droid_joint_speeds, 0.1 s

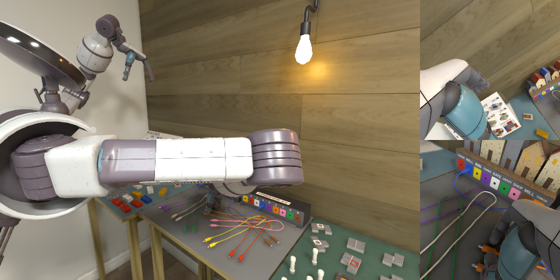R joints 120 51 -123 114 -125 32 -109, 658 -123 4, -16 24 -96, 95 30 -8, 8, tips 24 38 133, 26 79 136, 9 55 93. L joints 139 54 -56 111 92 -115 55, 543 251 647, 0 0 -100, -100 0 0, 119, tips 21 14 152, 30 -130 154, 6 -130 154. Torso joints 463. Base. Camera -18 -770 570, 71 67 -22, 69 -73 -2

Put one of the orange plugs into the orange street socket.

[0.00, 0.00, 0.00, 0.00, 0.00, 0.00, 0.00, 0.93, 0.000, 0.000, 0.000, 0.000, 0.000, 0.000, 0.000, 0.000, 0.000, 0.00, 0.00, 0.00, 0.00, 0.00, 0.00, 0.00, 0.00, 0.000, 0.000, 0.000, 0.000, 0.000, 0.000, 0.000, 0.000, 0.000, 0.000, 0.000, 0.000, 0.00]
